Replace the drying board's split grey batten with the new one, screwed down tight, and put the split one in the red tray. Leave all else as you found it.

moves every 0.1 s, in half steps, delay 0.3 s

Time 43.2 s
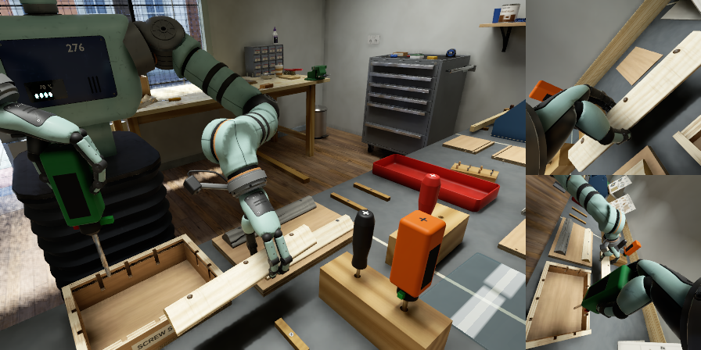C525 R436544343499600505600501502038t513515604i518563605m503567606e357546333 L496586352501600499442501582042t513488604i517434605m503434605e498548444

L490496536
L495496518
hold
hold
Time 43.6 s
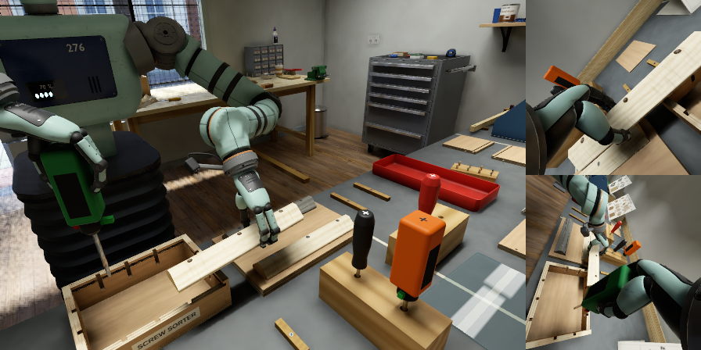C525 R436544343499600505600501502038t513515604i518563605m503567606e357546333 L493585368500600500441501581042t512489604i517434605m503434605e500549459

L499496503
hold
B500502500
B498510500
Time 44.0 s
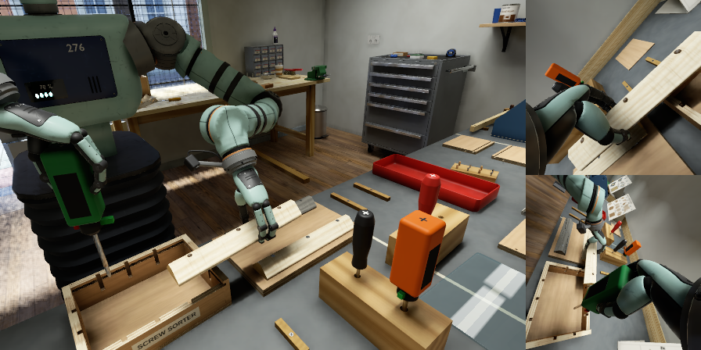C525 R436544343499600505600501502038t513515604i518563605m503567606e357546333 L493585369500600500441500581042t512489604i517434605m503434605e500549460

B496520500
B495530500
B494540500
B492548499
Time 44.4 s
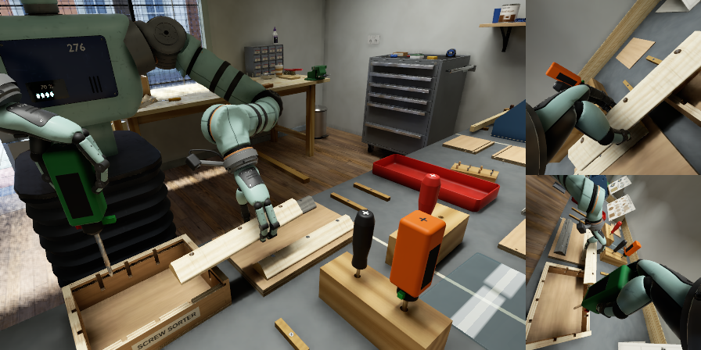C525 R437544345500600505600500502038t513515604i518563605m503567606e360546337 L495585372501600501441500581042t512489604i517434605m503434605e504549463

B491555499
B490560500
B490563500
B489565500
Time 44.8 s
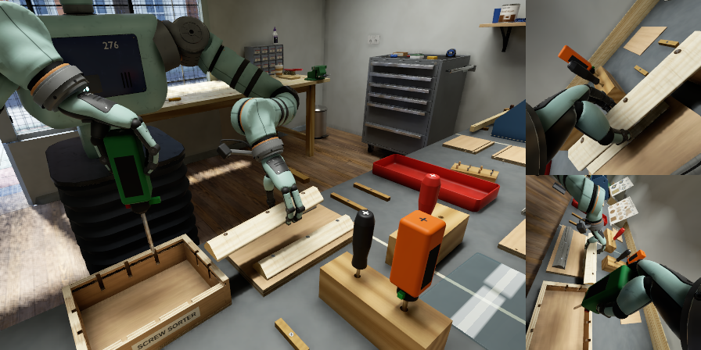C525 R451544358499600505600501502038t513515604i518563605m503567606e370546347 L508585385500600500441500581042t512489604i517434605m503434605e514549473

B489565500
B490562499
B491558499
B491552500
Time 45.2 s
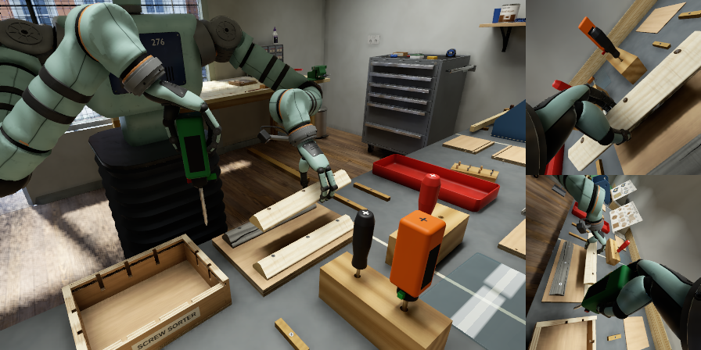C525 R471544378499600505600501502038t513515604i518563605m503567606e390546366 L528585405500600500442500581042t512489604i517434605m503434605e534549493

B492545500
B494536500
B496527500
B497516500
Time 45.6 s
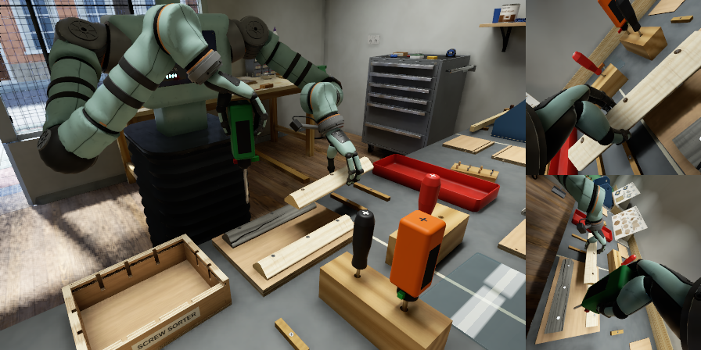C525 R491544398499600505600501501038t513515604i518563605m503567606e412546388 L549585424500600500442500581042t512489604i517434605m503434605e556549514

hold
hold
hold
hold
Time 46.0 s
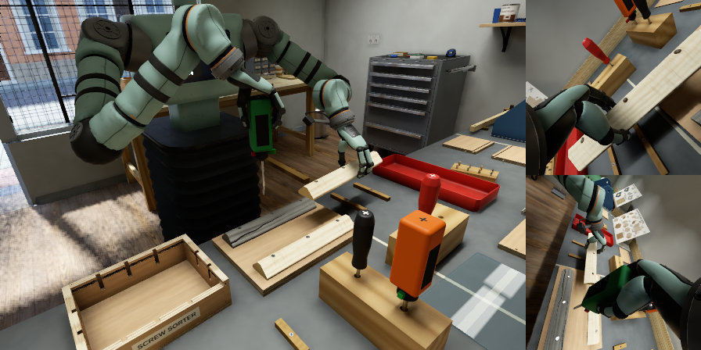C525 R497544403499600505600501501038t513515604i518563605m503567606e417546393 L554585430500600500442500581042t512489604i517434605m503434605e562549519

hold
hold
hold
hold
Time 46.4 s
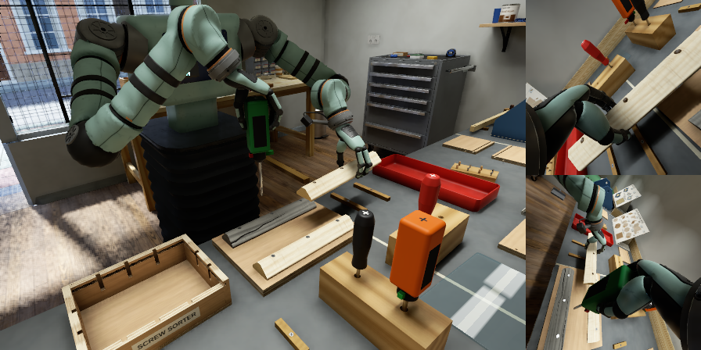C525 R496544402499600505600501501038t513515604i518563605m503567606e417546393 L553585429500600500442500581042t512489604i517434605m503434605e562549519

L496496499
hold
R501496504 L499498503
R513500515 L507512508
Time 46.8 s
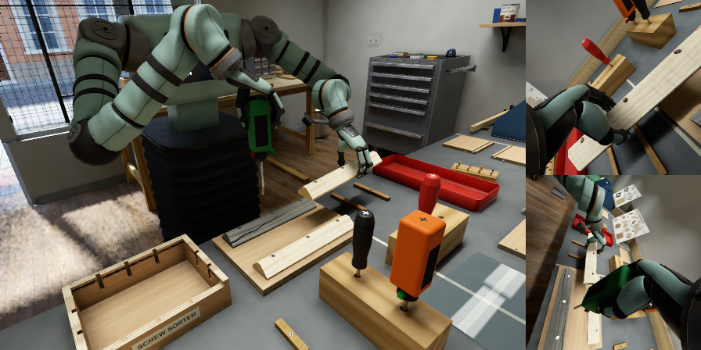C525 R496544403499600505600501501038t513515604i518563605m503567606e417546393 L553585429500600500442500581042t512489604i517434605m503434605e562549519

R526506530 L512526513
R543512543 L515534516
R556516554497500499500e554516532 L516536518
R560520559e560518540 L513530515
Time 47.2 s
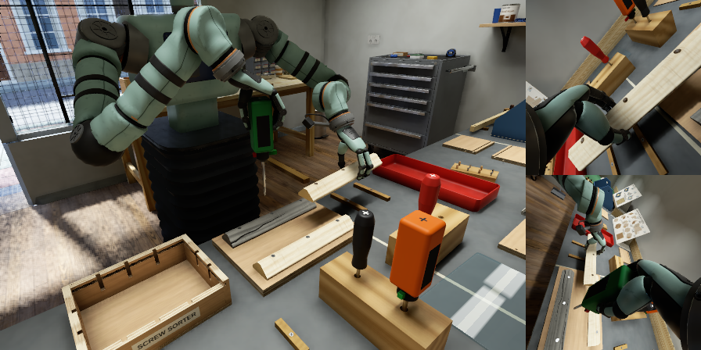C525 R499545406499600505600501501038t513515604i518563605m503567606e420547394 L555588430500600500442500581042t512489604i517434605m503434605e561550521

R560520559e556514539 L507518510
R551516551 L502506506
R540512542e533496517
R528506529e520488504
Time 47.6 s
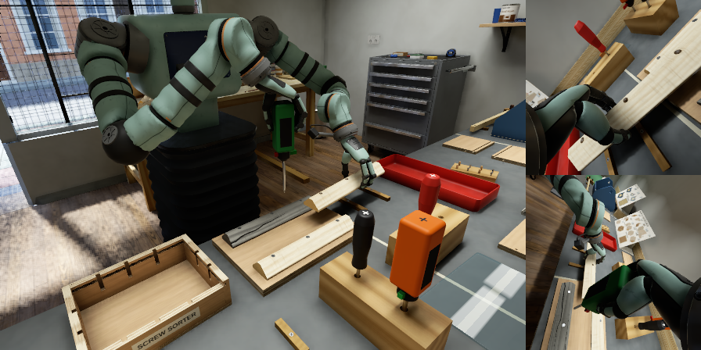C525 R511550416499600504600501501038t513515604i518563605m503567606e429549400 L558595433500600500442500581042t512489604i517434605m503434605e560551525

R517502520499500498500e512490498 L496496499
R505498511e506494498
hold
hold
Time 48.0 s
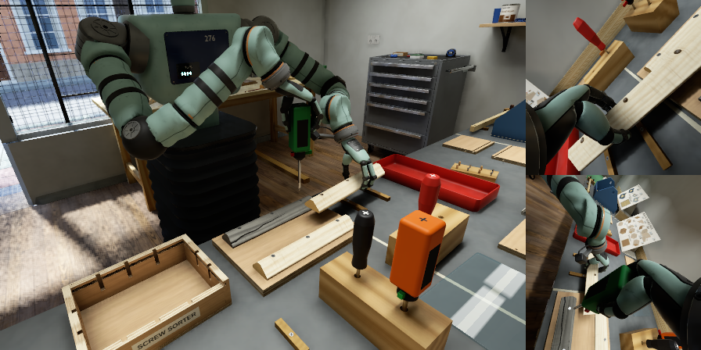C525 R521553424499600504600501501038t513515604i518563605m503567606e438548404 L558596433500600500442500581042t512489604i517434605m503434605e560551525

hold
hold
hold
hold
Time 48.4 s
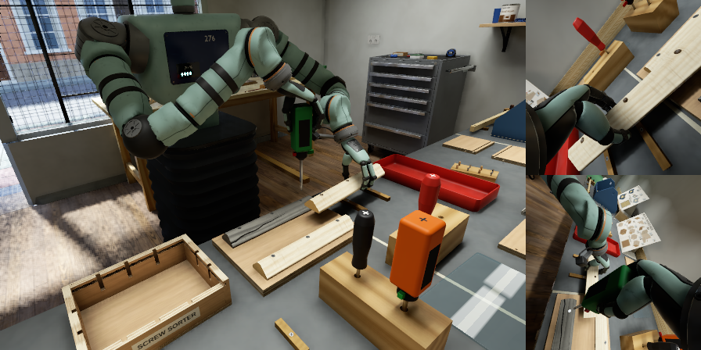C525 R521554425499600503600501501038t513515604i518563605m503567606e438548404 L558596433500600500442500581042t512489604i517434605m503434605e560551525

L496496499
hold
hold
L498496501
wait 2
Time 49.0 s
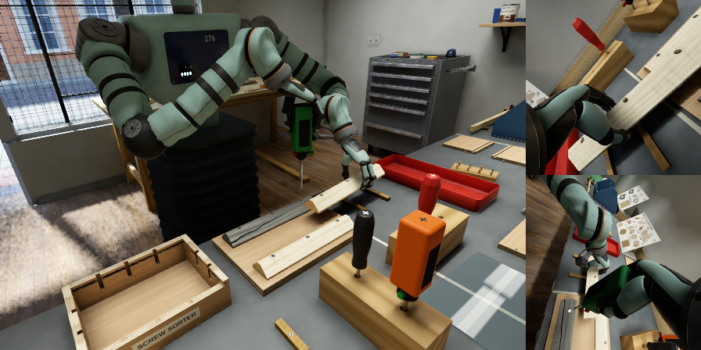C525 R521554425499600504600500501038t513515604i518563605m503567606e438548404 L558596433500600500442500581042t512489604i517434605m503434605e560551525

hold
R496508501
R496522501e489506499
R496524501e489506497 L496496501
R496520501
R496510501
hold
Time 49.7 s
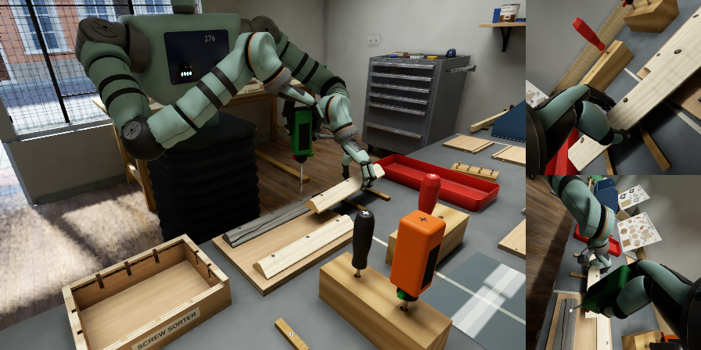C525 R521557425499600504600501501038t513515604i518563605m503567606e437549404 L558596433500600500442500581042t512489604i517434605m503434605e560551525

hold
R496498501
R496504499
R496508499
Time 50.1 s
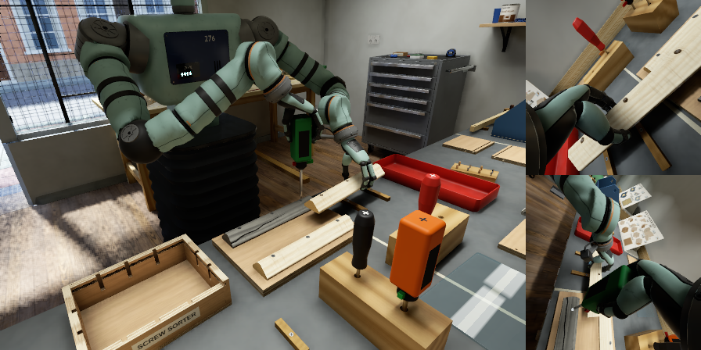C525 R521560425499600504600500501038t513515604i518563605m503567606e435550404 L558596433500600500442500581042t512489604i517434605m503434605e560551525

R496512501
R496518501
R496522501
R498520501499498503500t499525493i500483496m501492497
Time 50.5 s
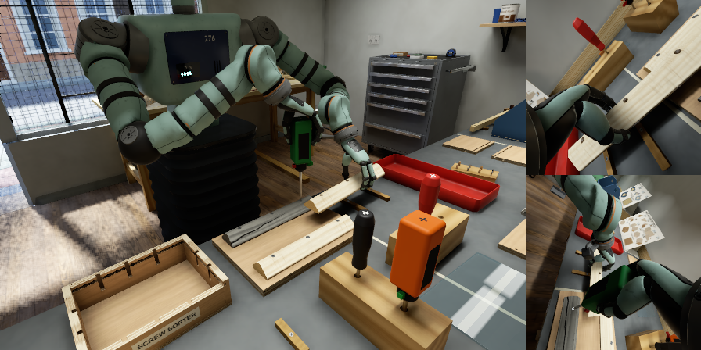C525 R520562425500600504600500501038t514515604i518563605m503567606e434551405 L558596433500600500442500581042t512489604i517434605m503434605e560551525

hold
hold
hold
hold
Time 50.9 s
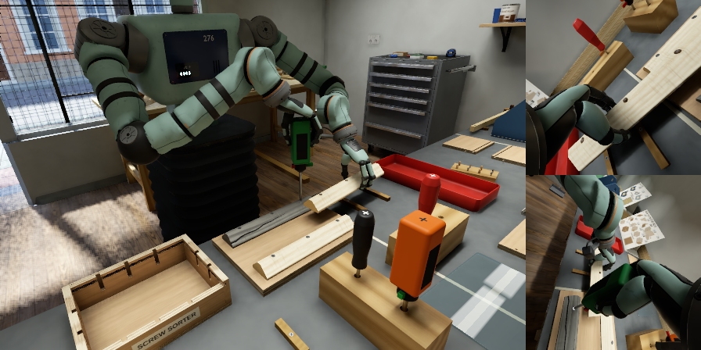C525 R520563425500600503600500501037t517515604i517564605m503566605e434552405 L558596433500600500442500581042t512489604i517434605m503434605e560551525

R496518499
R496516499
hold
R498516501
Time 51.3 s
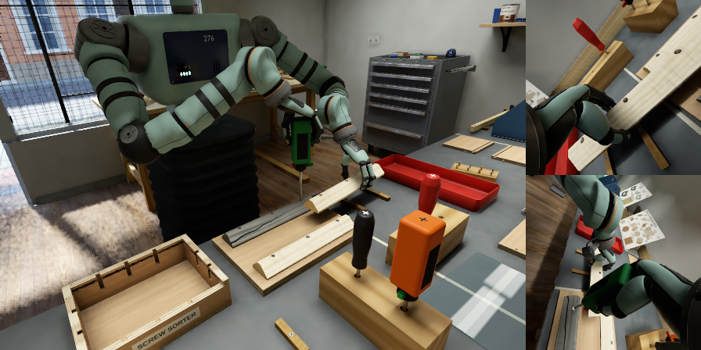C525 R520562425499600503600501501037t517515604i517564604m503566605e435551405 L558596433500600500442500581042t512489604i517434605m503434605e560551525

hold
hold
R497516499
R497516499
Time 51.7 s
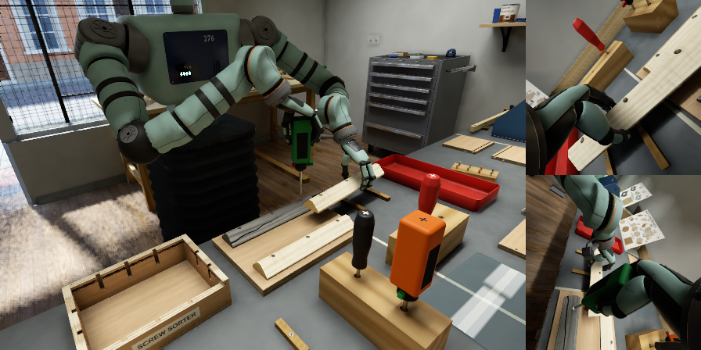C525 R520562425499600503600501501037t517515604i517564604m503566605e435551405 L558596433500600500442500581042t512489604i517434605m503434605e560551525

R497516499
hold
R496516501
hold
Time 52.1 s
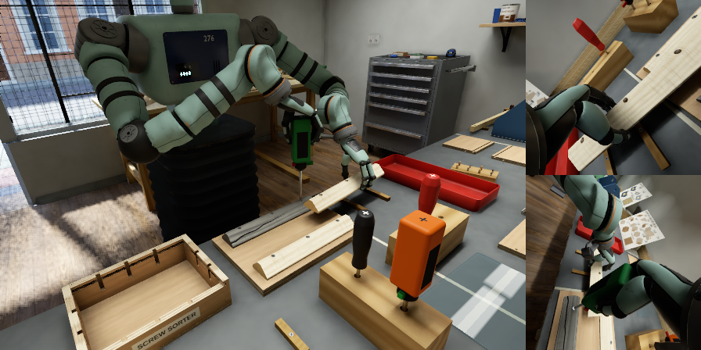C525 R520562425499600503600501501037t517515604i517564604m504566605e435551404 L558596433500600500442500581042t512489604i517434605m503434605e560551525

hold
R497518499
hold
hold
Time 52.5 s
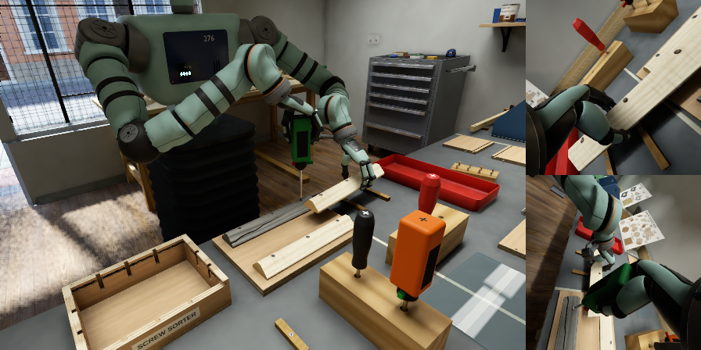C525 R520561425500600503600500501037t517516604i517564604m504566605e435551404 L558596433500600500442500581042t512489604i517434605m503434605e560551525

R497480499
R497446499
R498450501
hold
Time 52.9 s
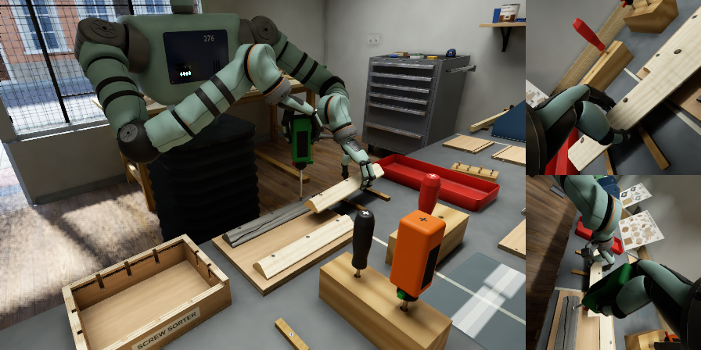C525 R520561425499600503600501501037t517516604i517564605m504566605e435551404 L558596433500600500442500581042t512489604i517434605m503434605e560551525

hold
hold
hold
Rt501525493
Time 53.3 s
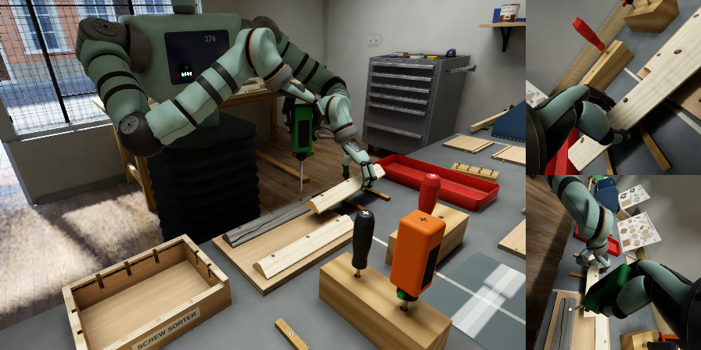C525 R521554424499600503600501502038t515515604i517564605m504567605e437546402 L558596433500600500442500581042t512489604i517434605m503434605e560551525

hold
hold
R496486501504500499500
R496480499
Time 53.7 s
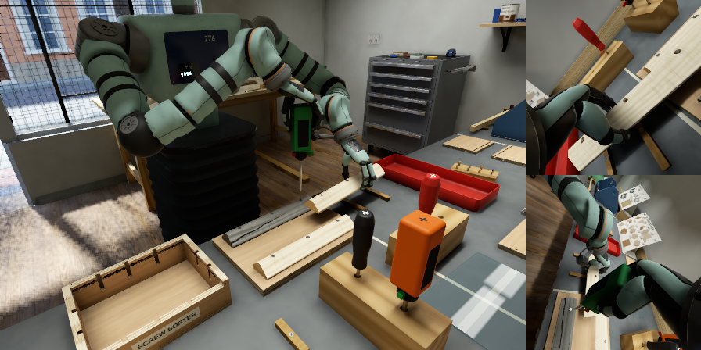C525 R521554424499600503600501502037t515515604i517564605m504567605e437546402 L558596433500600500442500581042t512489604i517434605m503434605e560551525

Rt502525493m500491498
hold
hold
hold
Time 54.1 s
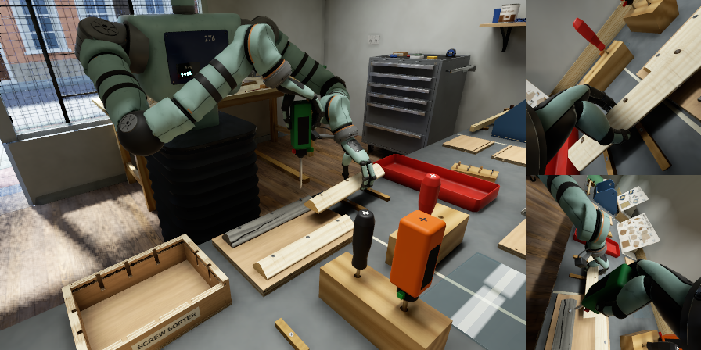C525 R520552424499600505600501502037t515515604i517564605m504567605e437545401 L558596433500600500442500581042t512489604i517434605m503434605e560551525

hold
R496494501
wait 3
R496510501502500499500e495518510
R496522499
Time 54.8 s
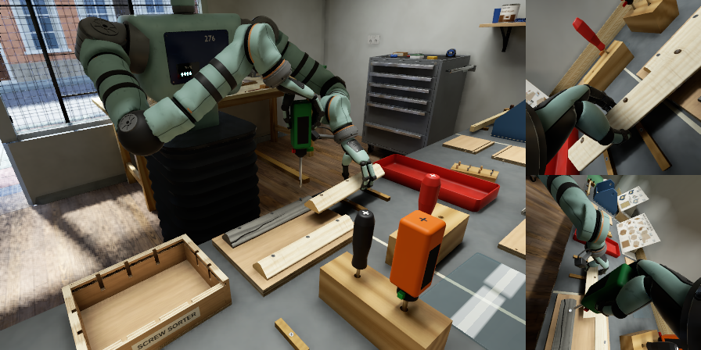C525 R520552424499600505600501502037t517515604i517564605m504567605e437545401 L558596433500600500442500581042t512489604i517434605m503434605e560551525

R496524499
R496520499
R498510501
hold
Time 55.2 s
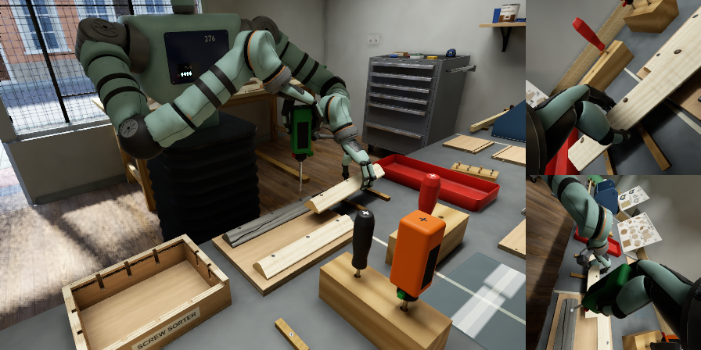C525 R520556424499600506600501502037t517515604i517564605m504567605e437548403 L558596433500600500442500581042t512489604i517434605m503434605e560551525

R496496501
Rt502525493
hold
hold
R496500501
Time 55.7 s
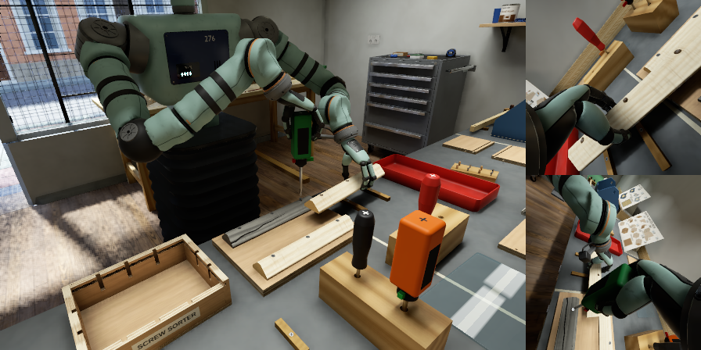C525 R520558424499600505600501502037t517515604i517564605m504567605e435550403 L558596433500600500442500581042t512489604i517434605m503434605e560551525

R496504501
R496508501
R496512501
R497516499
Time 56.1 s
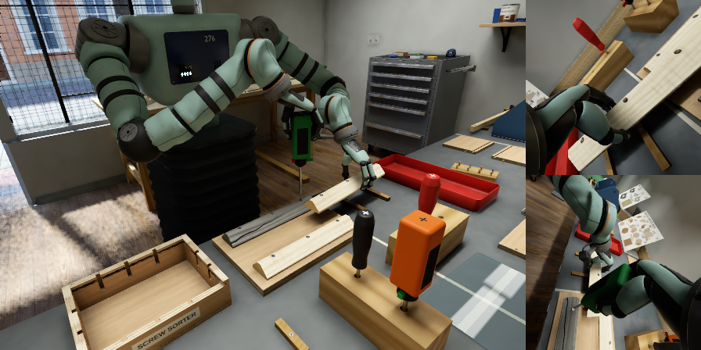C525 R520559424499600505600501502037t518515604i517564605m504566605e435550404 L558596433500600500442500581042t512489604i517434605m503434605e560551525

R497524499
R497524499500500500500t497525493m500493498
hold
hold
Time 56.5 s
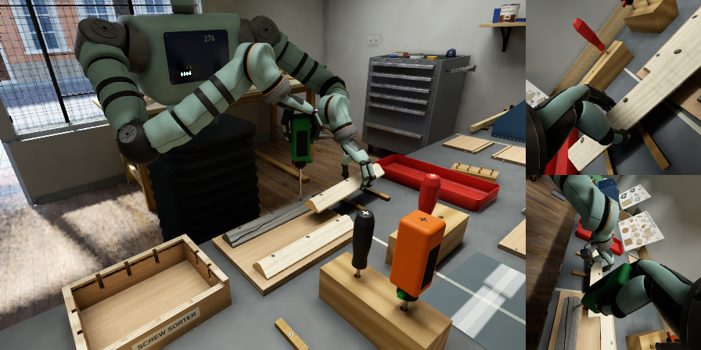C525 R520561424500600505600500502037t519516604i517564605m504566605e434551404 L558596433500600500442500581042t512489604i517434605m503434605e560551525

R499516498
R498484501
R498454501
R498454501
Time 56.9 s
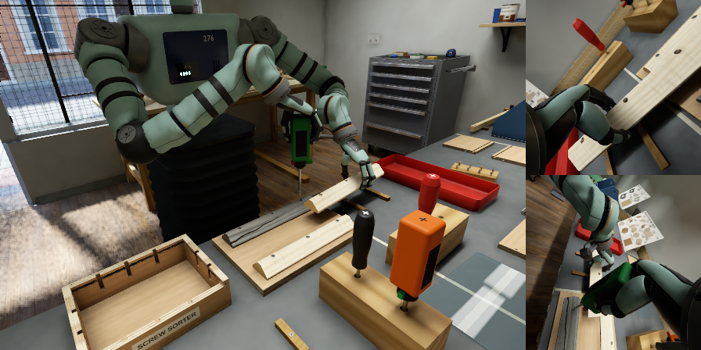C525 R520561424500600505600500502036t519516604i517564604m503565604e434551404 L558596433500600500442500581042t512489604i517434605m503434605e560551525

hold
hold
Rt501525493m500491498
hold
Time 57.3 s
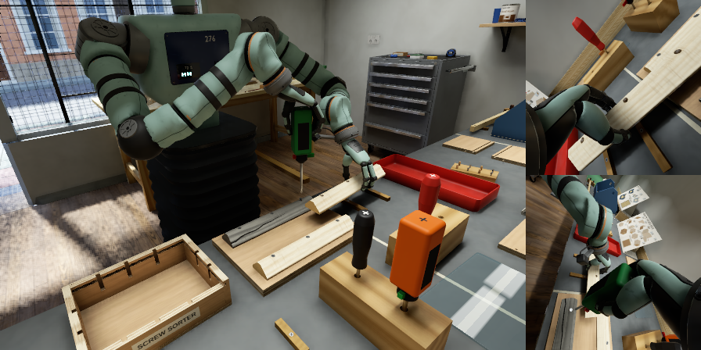C525 R521555424499600506600500502037t516516604i517564605m503567605e436547402 L558596433500600500442500581042t512489604i517434605m503434605e560551525

hold
hold
R496494501
R495488504
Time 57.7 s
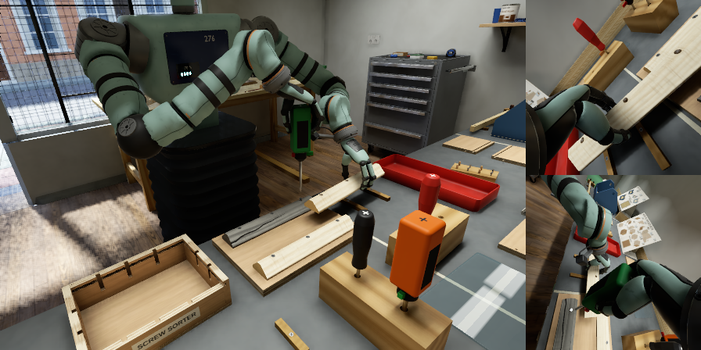C525 R520555424500600505600500502037t517516604i517564605m503566605e436547402 L558596433500600500442500581042t512489604i517434605m503434605e560551525

R495480504t502525493m500492498
R497480503498500501500e509494501
Re508498504
hold
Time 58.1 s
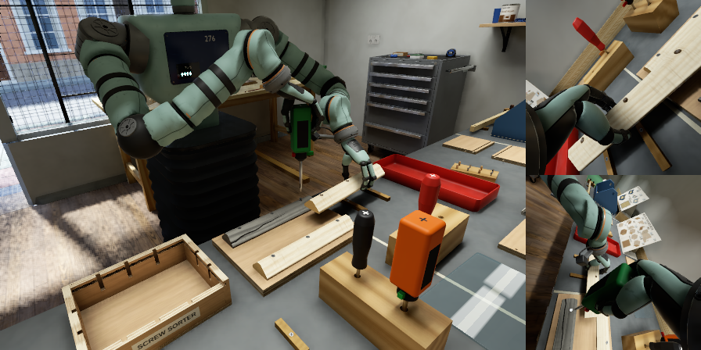C525 R520554424500600505600500502037t517516604i517564605m503566605e436547402 L558596433500600500442500581042t512489604i517434605m503434605e560551525

hold
hold
hold
hold
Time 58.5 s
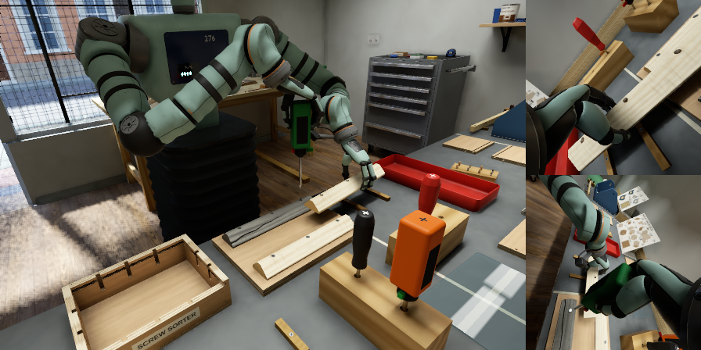C525 R520552424499600505600501502037t518516604i517564605m503566605e438546402 L558596433500600500442500581042t512489604i517434605m503434605e560551525

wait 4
R496508499502500499500
R497520499
R497524499502502499500
R496520501
R496510501
Rt502525493
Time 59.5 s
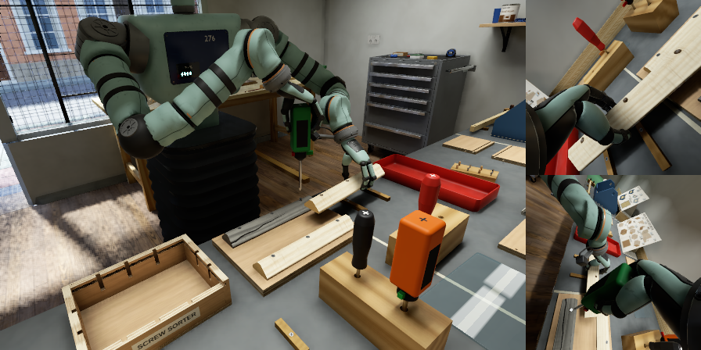C525 R520556424499600506600501502037t518516604i517564605m503566605e436549403 L558596433500600500442500581042t512489604i517434605m503434605e560551525

hold
hold
R497500503
R497504503
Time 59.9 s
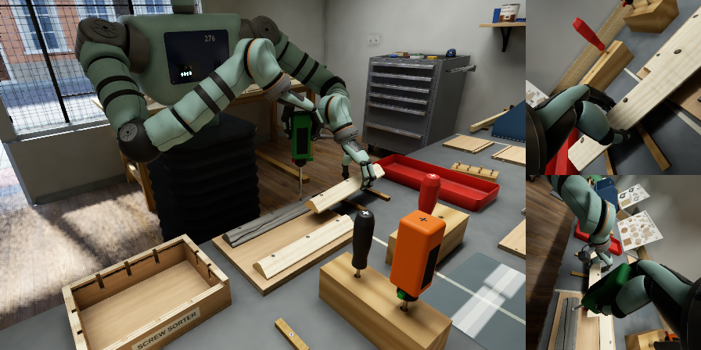C525 R520558424499600506600501501037t519516604i517564605m503566605e435550404 L558596433500600500442500581042t512489604i517434605m503434605e560551525

R496508501
R496512501
R496514501
R496522501
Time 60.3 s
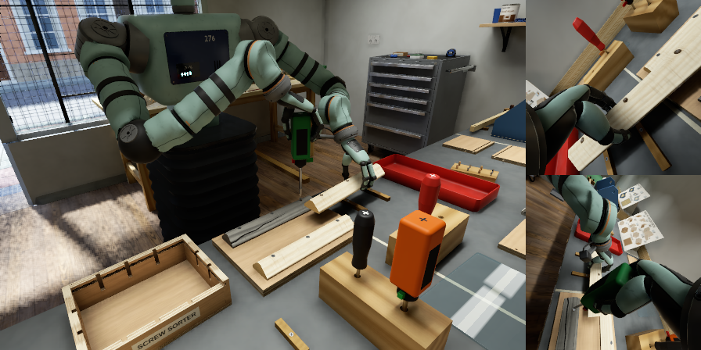C525 R520560424499600506600501501037t520516604i517564605m503566605e435551404 L558596433500600500442500581042t512489604i517434605m503434605e560551525

R497522499t498524493
Rt494524494m501494499
hold
R497514499501498502500
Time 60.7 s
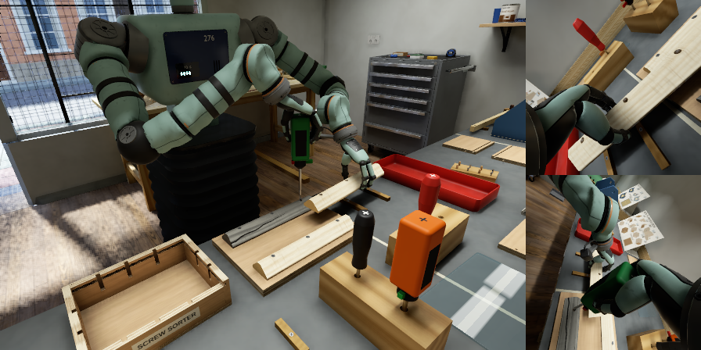C525 R520561425500600506600500501036t522516604i517564604m503565604e434551405 L558596433500600500442500581042t512489604i517434605m503434605e560551525

R497484499
R497454499
R497454503e514480491
R495476504500500500500
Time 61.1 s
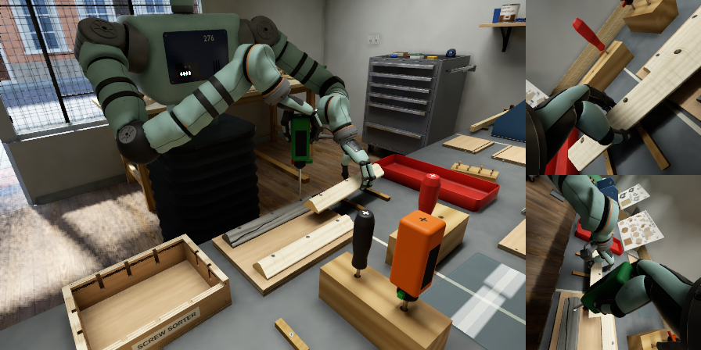C525 R520560424499600506600500501036t520516604i517564605m503565605e435550404 L558596433500600500442500581042t512489604i517434605m503434605e560551525

R495490504t500525493m500492498
hold
Rt501525493
hold
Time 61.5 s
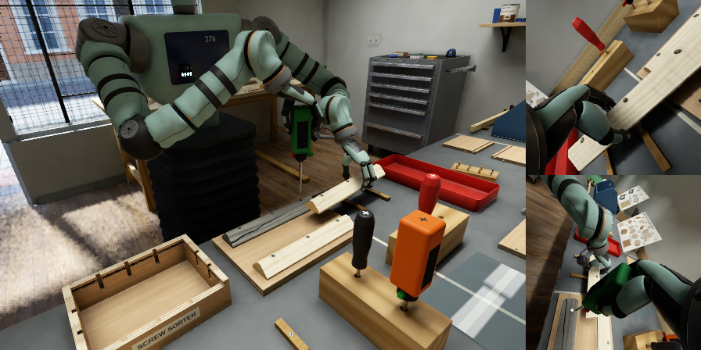C525 R520555424499600506600501501037t517515604i517564605m503566605e437548403 L558596433500600500442500581042t512489604i517434605m503434605e560551525

hold
Rt502525493
R496490501
R498480501
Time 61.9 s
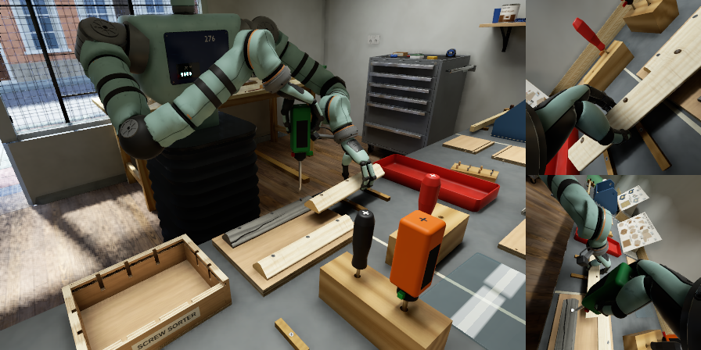C525 R520555424499600506600501501037t518515604i517564605m503566605e437548403 L558596433500600500442500581042t512489604i517434605m503434605e560551525

R499480498498500501500
hold
hold
hold
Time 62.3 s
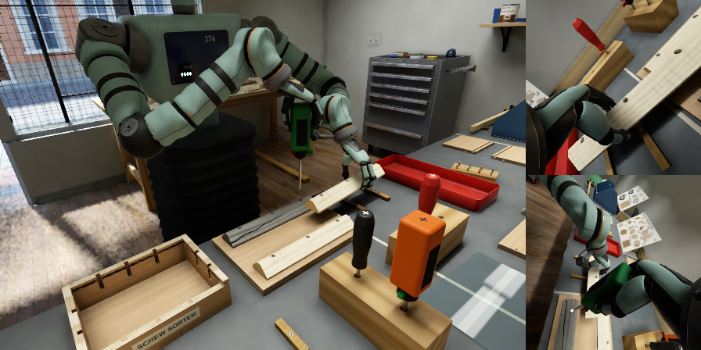C525 R520553424499600506600501502037t519515604i517564605m503566605e437547402 L558596433500600500442500581042t512489604i517434605m503434605e560551525

R496494501
hold
Rt502525493
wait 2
R496510501504500499500
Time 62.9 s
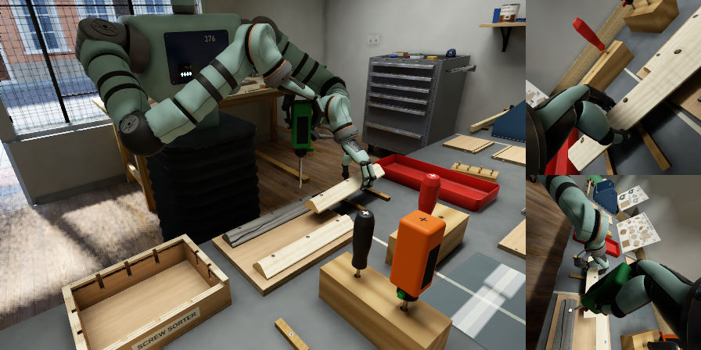C525 R521552424499600506600501501037t519515604i517564605m503566605e438546402 L558596433500600500442500581042t512489604i517434605m503434605e560551525

R494522500
R494524500503500497500
R496520499
R498510501
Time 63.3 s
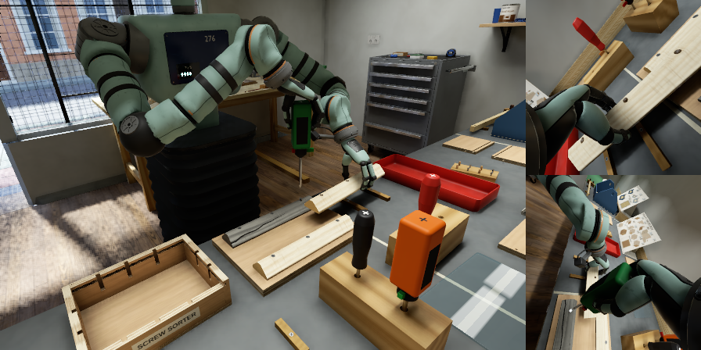C525 R521554424499600507600501501037t522516604i517564605m503565605e436548402 L558596433500600500442500581042t512489604i517434605m503434605e560551525

R496500501
hold
hold
R497498497
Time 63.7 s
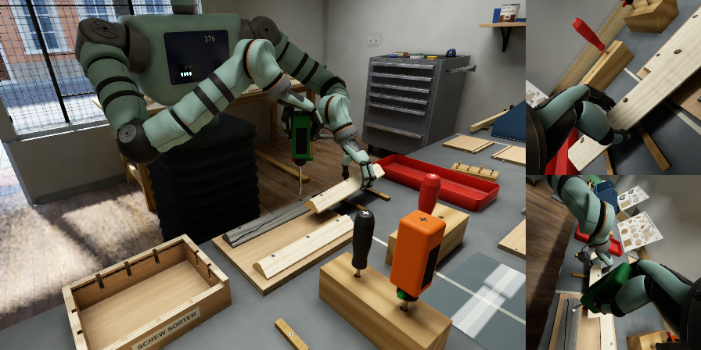C525 R520559424500600508600500502037t522516604i517564605m503565605e435550404 L558596433500600500442500581042t512489604i517434605m503434605e560551525

R498504494
R497508497
R496512499
R496518501
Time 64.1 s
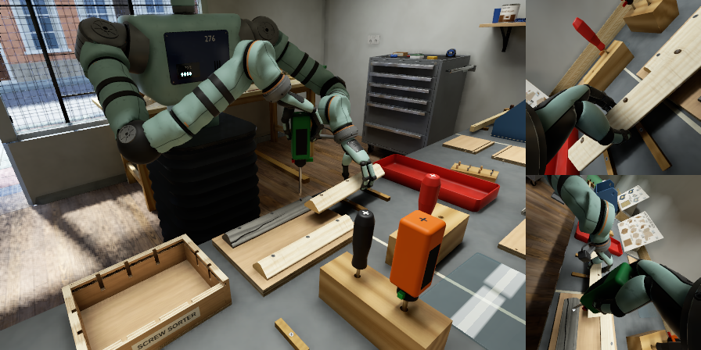C525 R520560423500600508600500502037t522516604i517564605m503565605e434551404 L558596433500600500442500581042t512489604i517434605m503434605e560551525

R496528501
R497528499t493524493
hold
hold
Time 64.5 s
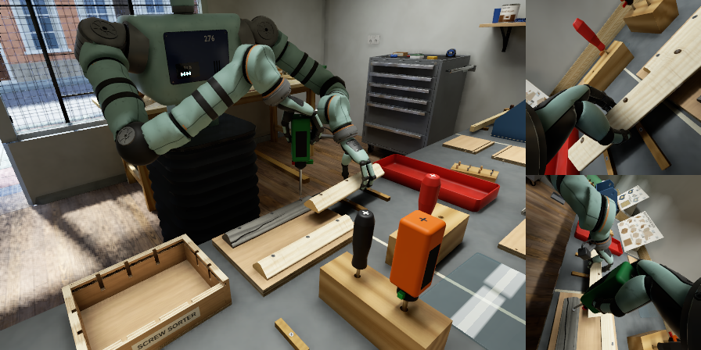C525 R520561423501600508600499501035t524516604i517564604m503564604e434552404 L558596433500600500442500581042t512489604i517434605m503434605e560551525

hold
hold
R498524501
R498522501
